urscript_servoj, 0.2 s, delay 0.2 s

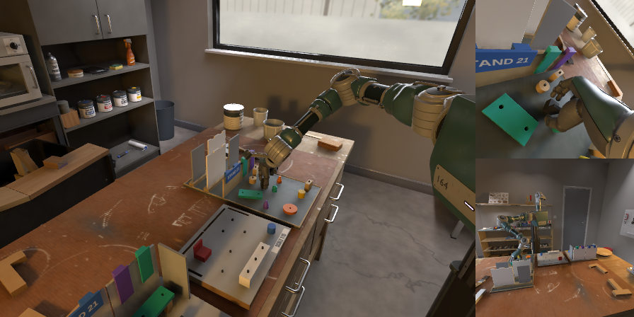R joints 77 77 -112 105 43 -78 130, 411 -476 36, 0 0 -100, 8 -100 0, 41, tips 15 18 124, 24 74 125, 6 75 125, -10 40 66, -21 39 59. Torso joints 799. Base. Camera 536 458 656, -2 -87 -49, -100 1 2
servoj([1.3405, 1.3471, -1.9577, 1.8250, 0.7553, -1.3695, 2.2731])
rq_move(146)
set_thumb([0.015, 0.018, 0.124])
set_index([0.024, 0.074, 0.125])
set_middle([0.006, 0.075, 0.125])
set_ring([-0.010, 0.040, 0.066])
set_little([-0.021, 0.039, 0.059])
set_torso([0.799])
set_base([0.000, 0.000, 0.0000])

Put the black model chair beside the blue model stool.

servoj([1.3396, 1.3473, -1.9564, 1.8250, 0.7550, -1.3692, 2.2728])
rq_move(164)
set_thumb([0.015, 0.024, 0.124])
set_index([0.024, 0.070, 0.125])
set_middle([0.007, 0.070, 0.125])
set_ring([-0.010, 0.040, 0.065])
